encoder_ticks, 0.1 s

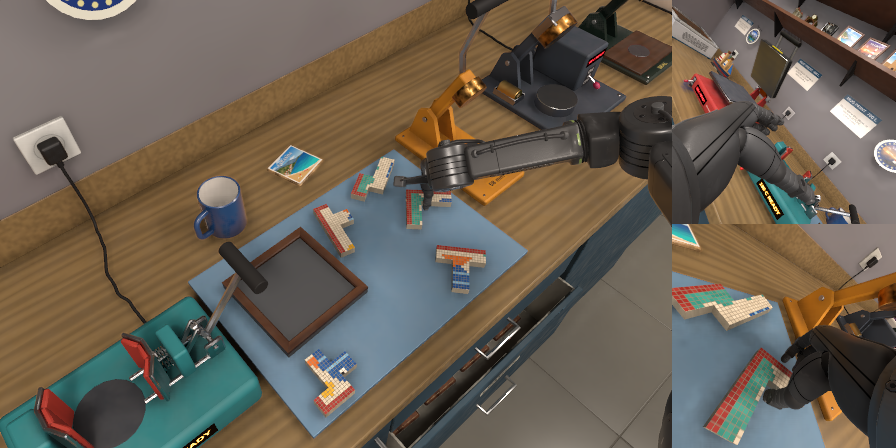R joints 54 74 -74 94 41 -77 103, 476 -516 893, 0 1 -100, 31 -95 0, 27, tips 13 12 105, 13 66 105, 5 37 62, -8 33 56, -18 33 50. L joints -4 16 24 143 50 -54 72, 457 240 1162, 60 -80 -3, -80 -59 -8, 81, tips 13 10 103, 18 -89 104, 3 -89 105, -11 -90 102, -24 -88 86. Torso joints 764. Base. Camera 375 203 1700, 23 -57 -79, -93 -37 -1
2664,2893,1204,3122,2513,1173,3222,27,13,12,105,13,66,105,5,37,62,-8,33,56,-18,33,50,2004,2232,2324,3676,2618,1437,2869,81,13,10,103,18,-89,104,3,-89,105,-11,-90,102,-24,-88,86,764,0,0,2048

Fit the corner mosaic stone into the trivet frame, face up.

2661,2891,1204,3120,2511,1175,3224,27,13,13,105,13,66,105,6,37,63,-8,33,56,-18,33,51,2004,2232,2323,3676,2618,1437,2869,81,13,10,103,18,-89,104,3,-89,105,-11,-90,102,-24,-88,86,764,0,0,2048
